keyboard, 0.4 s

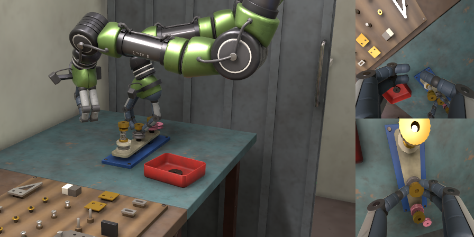R -99 482 1460, -17 98 7, -90 -18 40, 18, tips 0 -17 144, 12 17 146, -12 19 147. L -221 406 1265, 0 100 0, -41 0 91, 19, tips 0 19 130, 12 -17 130, -12 -17 131. Base. Camera 560, 1 30 95, 100 -2 0

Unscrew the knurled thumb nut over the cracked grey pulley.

R> w3 q51 x15
